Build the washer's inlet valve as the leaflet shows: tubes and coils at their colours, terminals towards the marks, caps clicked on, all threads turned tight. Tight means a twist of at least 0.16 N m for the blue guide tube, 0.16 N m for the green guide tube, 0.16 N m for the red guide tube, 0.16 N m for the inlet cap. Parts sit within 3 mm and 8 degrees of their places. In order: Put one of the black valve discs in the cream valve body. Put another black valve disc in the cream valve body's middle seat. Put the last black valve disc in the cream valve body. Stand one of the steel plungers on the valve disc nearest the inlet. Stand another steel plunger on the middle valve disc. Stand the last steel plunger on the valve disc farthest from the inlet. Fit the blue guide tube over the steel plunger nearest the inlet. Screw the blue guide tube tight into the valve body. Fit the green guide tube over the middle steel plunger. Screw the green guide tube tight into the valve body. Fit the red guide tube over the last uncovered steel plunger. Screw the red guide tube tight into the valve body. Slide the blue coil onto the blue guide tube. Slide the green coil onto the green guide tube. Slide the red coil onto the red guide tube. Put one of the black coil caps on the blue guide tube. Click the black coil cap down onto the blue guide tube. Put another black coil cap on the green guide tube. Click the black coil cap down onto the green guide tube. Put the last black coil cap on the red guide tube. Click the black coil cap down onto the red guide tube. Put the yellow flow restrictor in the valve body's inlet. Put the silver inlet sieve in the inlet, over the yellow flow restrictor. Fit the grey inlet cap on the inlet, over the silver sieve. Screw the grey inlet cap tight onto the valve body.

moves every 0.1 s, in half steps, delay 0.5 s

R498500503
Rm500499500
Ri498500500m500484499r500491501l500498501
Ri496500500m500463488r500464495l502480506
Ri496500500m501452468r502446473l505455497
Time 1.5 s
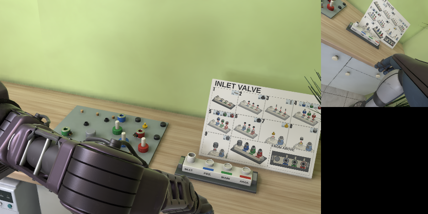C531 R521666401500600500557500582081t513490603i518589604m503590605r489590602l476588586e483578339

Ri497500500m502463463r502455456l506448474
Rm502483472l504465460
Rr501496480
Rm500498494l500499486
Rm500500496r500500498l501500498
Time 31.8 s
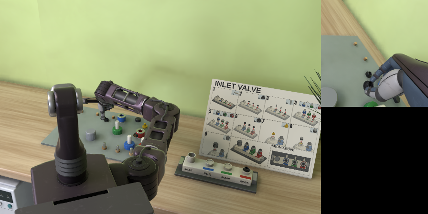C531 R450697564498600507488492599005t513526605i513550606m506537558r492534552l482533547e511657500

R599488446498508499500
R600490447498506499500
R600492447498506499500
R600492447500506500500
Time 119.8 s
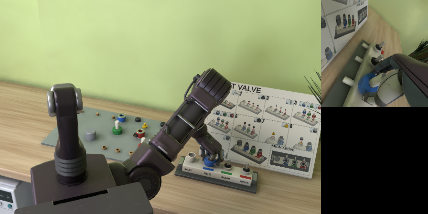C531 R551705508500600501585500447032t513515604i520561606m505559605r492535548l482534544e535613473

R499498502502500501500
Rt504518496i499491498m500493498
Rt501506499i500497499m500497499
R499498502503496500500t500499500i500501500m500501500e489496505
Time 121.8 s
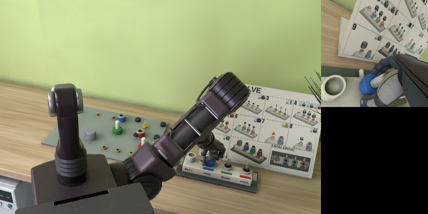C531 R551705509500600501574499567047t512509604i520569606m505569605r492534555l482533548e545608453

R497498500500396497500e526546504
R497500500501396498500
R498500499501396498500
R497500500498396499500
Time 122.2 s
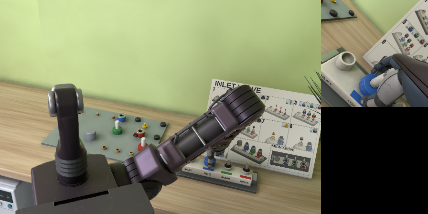C531 R551705509499600502507498600047t512509604i520569606m505569605r492534555l482533550e552611442

R497500500498394499500
R497500500498400499500
R496498499498420499500
R497498498498444499500
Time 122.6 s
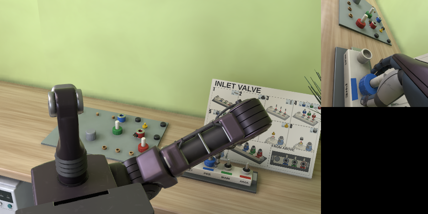C531 R551705509500600502437498577047t512509604i520569606m505569605r492534555l482533550e557619442

R497498498501456498500e486506537
R497500498501468498500e483492534
R494500501
hold
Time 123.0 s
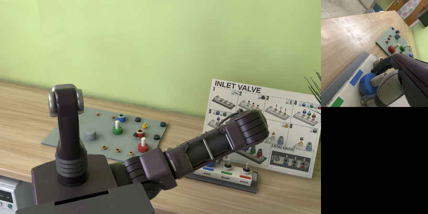C531 R551705509499600502401499513047t512510604i520569606m505569605r492534555l482533550e560632451

hold
hold
hold
Rt500505500i500496500m500495500
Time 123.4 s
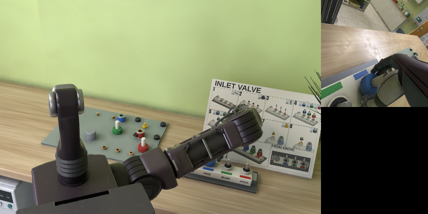C531 R552705509500600502402500479047t512510604i520569606m505569605r492534555l482533550e558635458

R497498498
Rt500505500i500495500m500495500
R497498498500502500500t500504500i500495500m500495500
Rt500504500i500494500m500495500
R498500499500506500500t500499500i500494500m500495500
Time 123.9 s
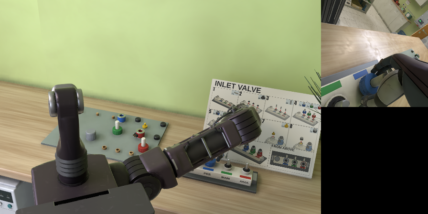C531 R551705509500600502403500478047t512510604i520569606m505569605r492534555l482533550e558635458

R498500499500530500500t501505499i500497499m500497499
R498500499499558502500t502517497i499492498m500493498r500500498l500500498
R498498499500582503500t503528492i498487496m499488495
R498498499500596503500t504531490i498486496m499487495r500500497
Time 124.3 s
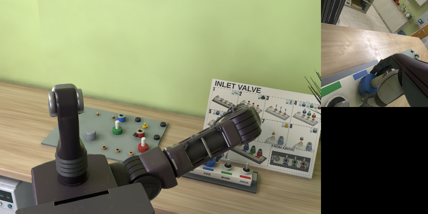C531 R551705509500600502402500478037t512514605i520564606m505564605r492534555l482533550e558634458

R498498499499604502500t504531490i498484496m499485495l500500498
R497498500499604502500t504530490r500500498
R497498500502604501500r500500498l501500498
R497498500502602501500m500486495r500500498l501500498
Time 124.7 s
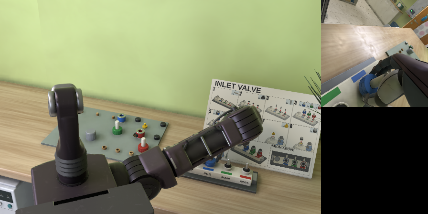C531 R551705509500600502400500499034t512515604i520561605m505561605r492534555l482533550e558631455

R497498500500602503500
R497498500499604502500r499500498l500500498
R497498500499604502500
R497498500499604502500
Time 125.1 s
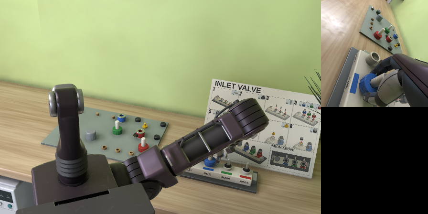C531 R551705509499600501424499565032t512516604i520561605m504560605r492534552l482533547e556620446

R497498500502602501500r500501498l500501499
R497498500502604501500
R496498502499604502500e492516551
R496498502499604502500
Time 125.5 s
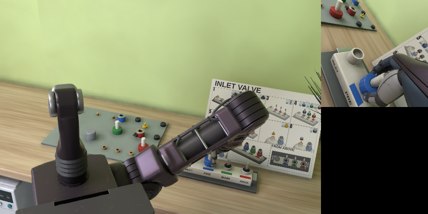C531 R551705509499600502488498599032t511517604i520561605m504561605r492534550l483533545e553612441

R496498502500602500500e491526560
R497498500500602500500r500501499l500501499e480520565
R497498500499592502500e461498568
R497498500499578502500e443482565
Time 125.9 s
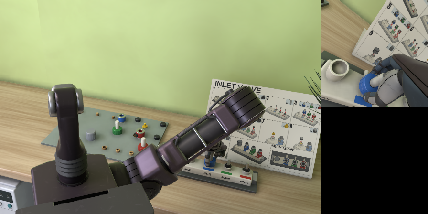C531 R551705509499600502559499581032t512517604i520561606m505561605r492534548l482534544e552612445

R497498500502562501500e451486551
R497498500502552501500e469498536
R497498500500548503500e472500532
R497498500499548502500e470502530
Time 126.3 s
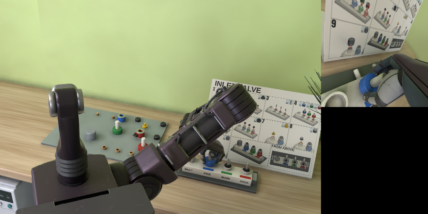C531 R551705509500600502598500520032t512517604i520561606m505561605r492535547l482535543e549616457

R497498500500548500500e469502529
R497498498502548501500t508529490i498483495e478506526
R497498498500550503500e484510523
R497498498500546503500e484510523
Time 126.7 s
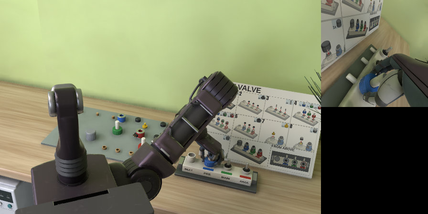C531 R551705509500600502596501471032t511517604i520561606m505561605r492536547l482535543e540614468

R496498499500530500500t511529490m500484494
R496498499500512500500
hold
Rt513529490m498483494
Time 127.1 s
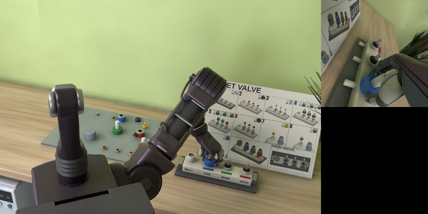C531 R551705509500600502580501441031t508517604i520561605m505562605r492536547l482535543e533614474

Rt511522494i497488497m498487496
Rt504508499i499496499m500495499
R496498499502502501500t499499500i500501500m501501500
Rt499497500i500503500m501503500
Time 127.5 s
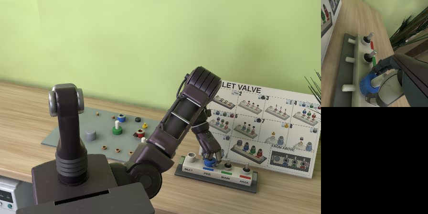C531 R551705509500600501566501425031t507518604i521560605m506562605r492536547l482535543e531615477

R498498499500496500500t500495500i500504500m500504500
R498500499500470500500t503490500i499508500m499508500r500500503l500499503
R500500497501438498500t504493500i498507499m499507499r500499503
R500498497501410498500t504497501i499503500m499502500r500498506l501498505e520478462
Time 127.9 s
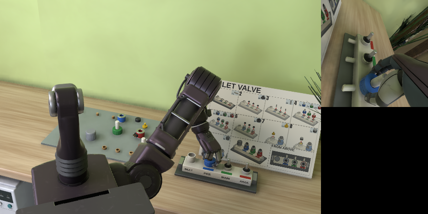C531 R551705509500600501566501425032t508517604i521561605m506562605r492536547l482535543e531615477

R500496497500394497500t503500500i499500500r500500504l500499502e543484445
R500498497500388497500t502501500r500500503l501498503e549486439
R498500499501386498500t501501500r500500502l500499502e552492432
R497500500501388498500
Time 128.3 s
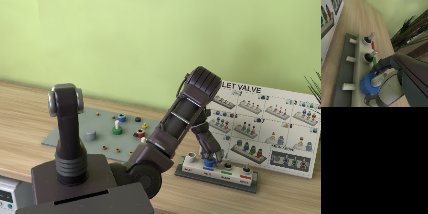C531 R551705509500600502571502430042t508512604i522566605m507567606r492536547l482535543e531614477

R497500500502388497500r500500502l500500501
R497498498502386497500l500500501
R497498498501386498500r500500501
R498498499501388498500
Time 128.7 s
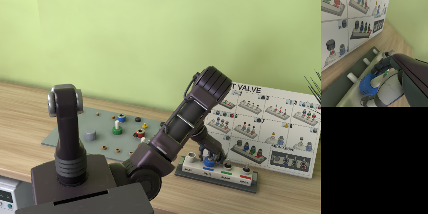C531 R551705509500600501600500493048t512509604i520570605m506570606r492535553l482533547e537610467

R500498500502386497500
R500500500501388496500
R503500500500390497500
R500500500500402497500
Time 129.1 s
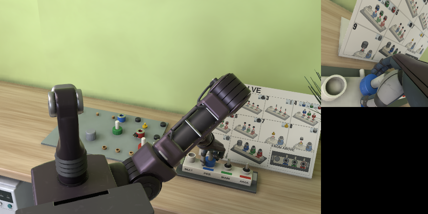C531 R551705509499600502573499568047t512509605i520569605m506570606r492534555l482532549e546608452

R500498500501420498500e523538502
R498498499500454500500
R498498499499482502500
R497498500500498500500
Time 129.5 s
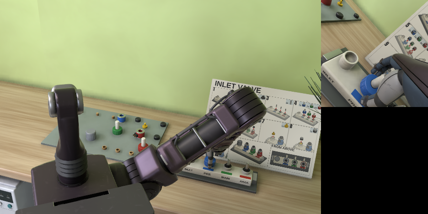C531 R551705509500600502500498600047t512509605i520569605m506569606r492534555l482532550e553612441

hold
hold
R499500502t500505500i500495500m500494500
hold
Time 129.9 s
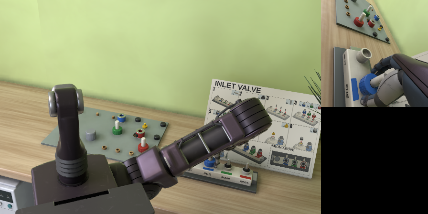C531 R551705509500600502446498584047t512509605i520569605m506569606r492534555l482532550e557618441

Ri500495500
R497498500500502500500t500504500i500495500m500494500
Rt500504500i500495500m500494500
R497498500500504500500t500504500i500495500m500499500
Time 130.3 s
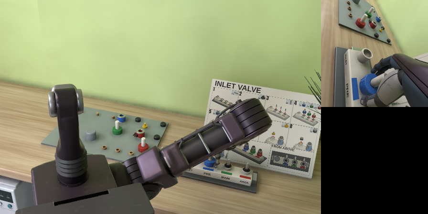C531 R551705509500600502445498584047t512510605i520569605m506569606r492534555l482532550e557618441

R498500499500520500500t501506499i500497499m500496498
R498500499500538500500t502518496i499493498m499491496r500500498l501501499
R498498499500548500500t503528492i498488497m499486495l501500498
R497498500499548502500t504529491i498486497m499486495r500500497
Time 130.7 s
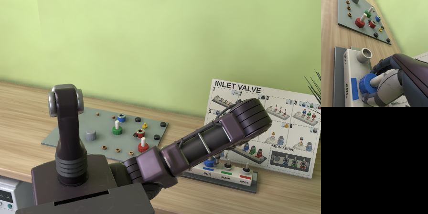C531 R551705509500600502446498584036t512514605i520563605m506563606r492534555l482532550e557618441

R497498500500548500500t507530490i498484496m500485495l501500498
R499498502500548500500t510529490m500484495r500500498l501500498
R500498500500550500500t513530490r500500498
R500498500500546500500t515530490r500500498l500500498
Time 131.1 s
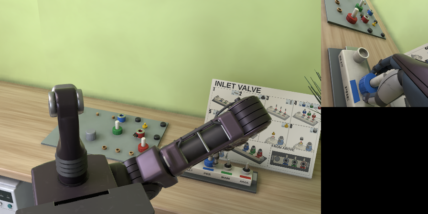C531 R551705509500600502462498593033t511516604i521562605m505561605r492534554l482533549e556616441

R498498499500530500500
R496498499500514500500t518529490i496486496r500500498l500500498
R496498499
Rt521530490i495485496r499501498l500501499
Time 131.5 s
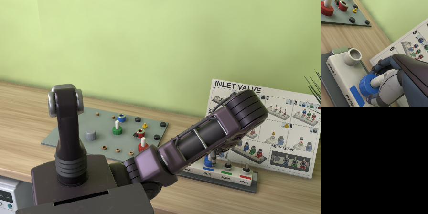C531 R551705509500600502495498600030t504518604i522559605m507561605r492534552l483533547e553612441

Rt514523494i497488497m499490496
Rt504508499i500496499m499497499r500500501l500500501
Rt498499500i502501500m500502500l500499501
Rt498497500i501503500m500504500
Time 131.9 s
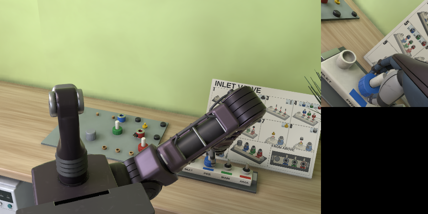C531 R552705509500600502513498599028t503518603i522560605m506559605r492534550l483533545e552611442

Rt500495500i501504500m501505500
R494496501500500500500t505486500i500513500m500513500r500500502l500500501
R497490500t509487500i499510500m500513500r500499502l500500502
R498476499t508493501i498505500m499507500r500499503l500500503
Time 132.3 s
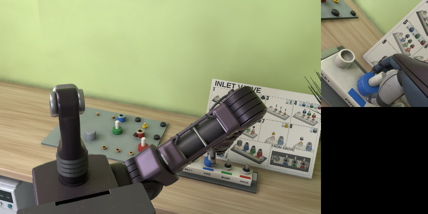C531 R552705509500600502514498599029t504518604i521561605m506559605r492534549l482533544e552611442

R498458499t505500501r500500502l500500502
R496436499m500498500r500500502
R488424506r500500502l500500501
R457436525500496500500t501501500m500499500l501500501
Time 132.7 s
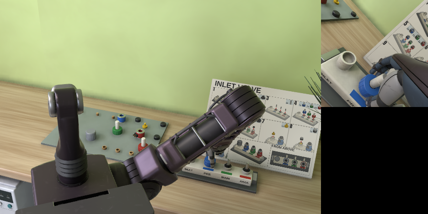C531 R551705509500600502514498599047t505509604i522570605m506568605r492534551l482532545e551610442

R428454544499492502500l501500501
R427476546499490502500r500501501l500500501
R441488536500492500500l500500501
R453494528
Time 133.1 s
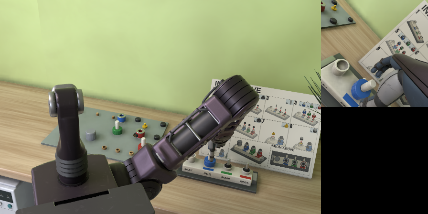C531 R551695509500600502514498599053t512506605i520572605m505572605r492533553l482532548e546603441

R454494526500496500500e486500522
R440494535500494500500e488504526
R414496551500490500500e483508540
R400500559500488500500e482514549
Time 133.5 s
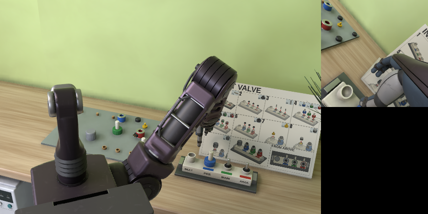C531 R539686517500600501509499600052t513507605i520572605m505572605r492533555l482532549e533595447

R395500562500488500500e492524551
R399502560500490500500e506536554
R402502560500490500500e510546557
R401504561502490501500e505552561
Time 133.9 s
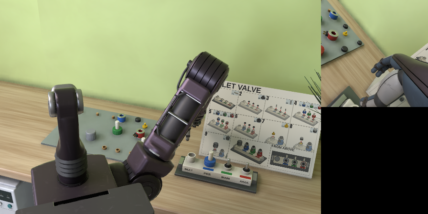C531 R528685524500600501505499600052t513507605i520571605m505572605r492534555l482532550e529594452

R401506561502490501500e495556565
R399510560502490501500e482558569
R401512561502490501500e472560569
R402516560502488501500e463564567
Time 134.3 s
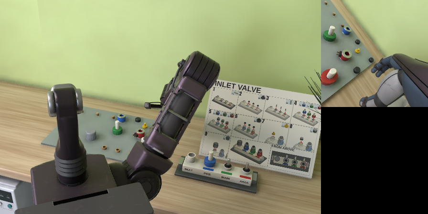C531 R507686537501600500497500600052t513507605i520571605m505572605r492534555l482532550e526598464

R405520559502490501500e456566564
R415526552502492501500e454564556
R428530544502492501500e450552545
R450534531502494501500e458538531
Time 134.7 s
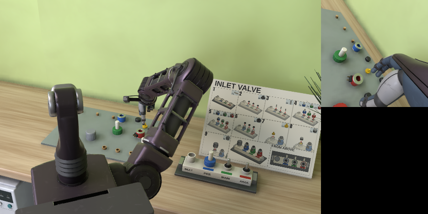C531 R486688550501600500489500599052t513507605i520571605m505572605r492534555l482532550e524609477

R470534518502496501500
R488524506
R497510500503498500500
hold
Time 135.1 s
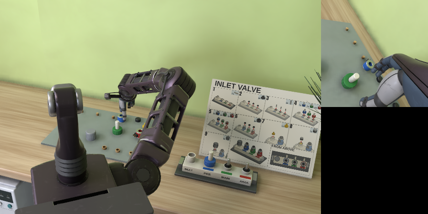C531 R468693561500600499483501598052t513507605i520571605m505572605r492534555l482532550e515622490

hold
hold
hold
hold
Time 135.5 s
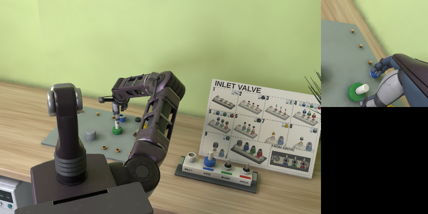C531 R462699565500600499480501598052t513507605i520571605m505572605r492534555l482532550e508628495

R501498496
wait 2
R500500497
R501510496
R499524494
R499538494
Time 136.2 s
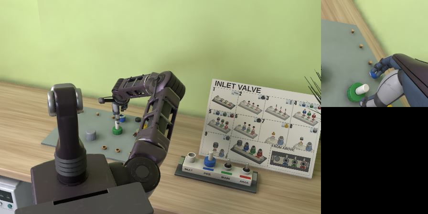C531 R462699565500600500479500598052t513507605i520571605m505572605r492534555l482532550e508628495

R499546494
R500546497
R500540497
R500528497
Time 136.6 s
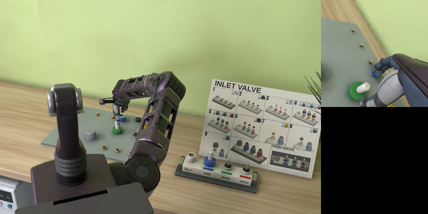C531 R463701564500600500479500598052t513507605i520571605m505572605r492534555l482532550e508628495

R498516496
R497506498
hold
hold
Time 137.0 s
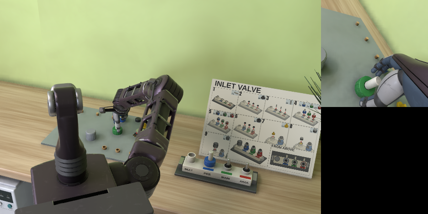C531 R463710564500600500479501598052t513507605i520571605m505572605r492534555l482532550e507632497

hold
Rt500504500i500495500m500495500
R500498497500502500500
Rt500504500i500495500m500495500
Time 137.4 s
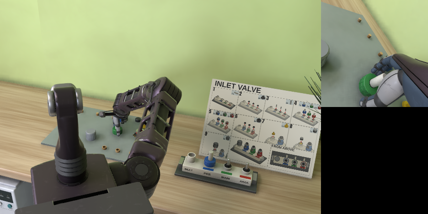C531 R462713564500600500479500598052t513507605i520571605m505572605r492534555l482532550e506634498

Rt500504500i500495500m500495500
Rt500504500i500495500m500495500
Rt500504500i500495500m500495500
R500498497500502500500t500504500i500495500m500495500
R500496497t500501500i500495500m500495500
R501484496502504501500t500504499i499498499m500498499
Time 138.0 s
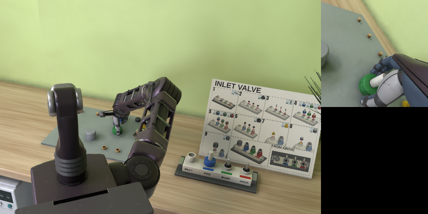C531 R462713564500600500480500598044t513510605i520567605m505567605r492534555l482532550e506634498

R504468495502506501500t501513498i499496499m500496498r499500498l500501499
R517452487500512500500t501522495i499493498m500493497l501500498
R535444476498518499500t502522495i499491498m500491497r500500497
R559442464500524500500t501522495i499489498m500489497l501500498
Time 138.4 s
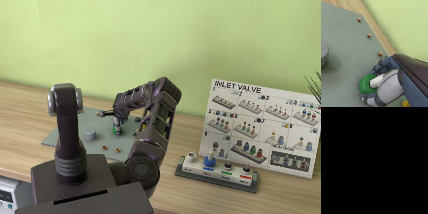C531 R462713564500600500481501598036t513513605i520562605m505562606r492534555l482532550e506634498

R577444452500530500500r500500498l500500498
R589452446500532500500r500500498l500500498
R593458444498532499500r500500498l500500498
R594466445498532499500
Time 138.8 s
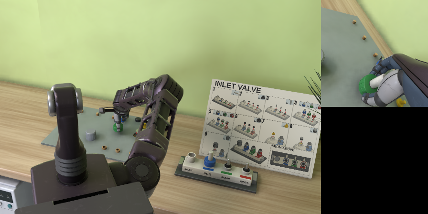C531 R464708563500600500486500599033t513515604i520561605m505561605r492534554l482533549e508631496

R596470443498532499500t502521495r500500498l500501498
R597474442498532499500
R597476442498532499500
R600480441498534499500r500501498l500501499
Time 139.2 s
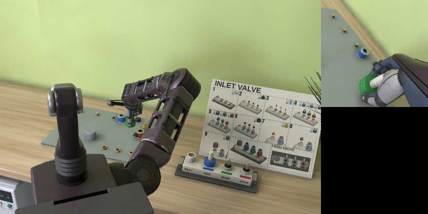C531 R479697555499600500505500600032t512515604i520560605m506561605r492534551l482533546e521622488

R600482441500534497500e571526430
R600486441498532499500e555510428
R594488442498532499500e533482427
R597488442497532498500t503521495r499501499e519462427
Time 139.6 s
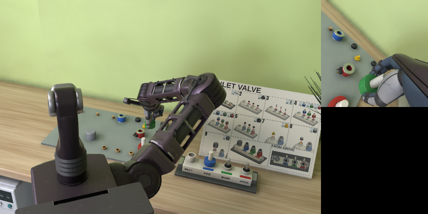C531 R499690544499600500527500596032t512515604i520560605m506561605r492534549l482534544e537620476

R600490441497534498500e511462427
R602492441498534499500e509468427
R602496441500534497500
R601498442500532497500
